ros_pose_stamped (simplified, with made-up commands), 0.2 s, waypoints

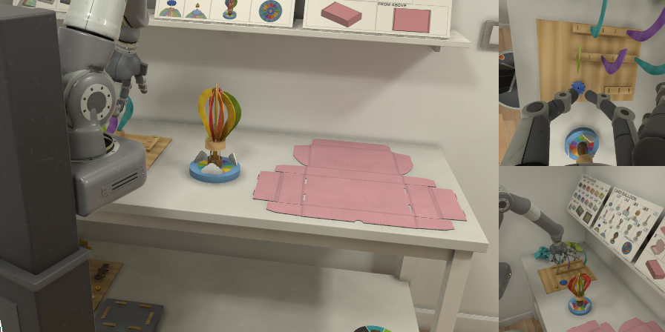R 456 278 188, 3 25 -97, 93 35 11, 11, tips 0 -19 176, 30 124 156, 0 16 178, -30 125 157. Base. Camera -609 -752 666, 80 45 -41, 51 -86 5
pose: {position: {x: 0.4565, y: 0.2781, z: 0.1878}, orientation: {x: -0.561, y: -0.818, z: -0.111, w: 0.060}}
gripper: {position: 0.0109}
thumb: {thumb_x: 0.0000, thumb_y: -0.0186, thumb_z: 0.1758}
index: {index_x: 0.0303, index_y: 0.1245, index_z: 0.1564}
middle: {middle_x: 0.0000, middle_y: 0.0156, middle_z: 0.1779}
ring: {ring_x: -0.0303, ring_y: 0.1250, ring_z: 0.1567}
base: {forward: 0.0000, left: 0.0000, turn_left: 0.000}

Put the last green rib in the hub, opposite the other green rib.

pose: {position: {x: 0.4432, y: 0.3075, z: 0.1640}, orientation: {x: -0.561, y: -0.817, z: -0.118, w: 0.063}}
thumb: {thumb_x: 0.0000, thumb_y: -0.0186, thumb_z: 0.1757}
index: {index_x: 0.0303, index_y: 0.1242, index_z: 0.1566}
middle: {middle_x: 0.0000, middle_y: 0.0156, middle_z: 0.1778}
ring: {ring_x: -0.0303, ring_y: 0.1257, ring_z: 0.1560}
base: {forward: 0.0003, left: 0.0000, turn_left: 0.000}
